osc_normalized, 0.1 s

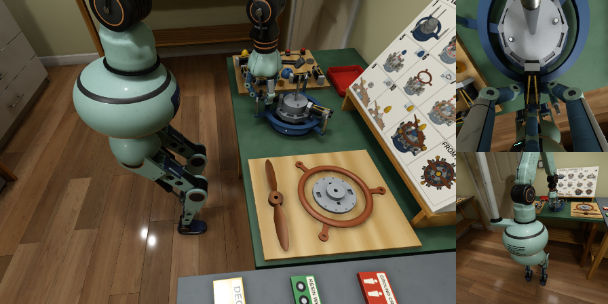R 338 -136 875, 5 0 -100, -77 -64 -4, 22, tips 0 -19 146, 17 10 146, -14 9 144. Base. Camera 194 -765 1342, 3 67 -74, 100 -8 -4

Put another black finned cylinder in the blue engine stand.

[0.005, -0.001, -0.016, 0.000, 0.000, 0.000, 0.91, 0.000, 0.000, 0.000, 0.000, 0.000, 0.000, 0.000, 0.000, 0.000, 0.000, 0.000, 0.000]
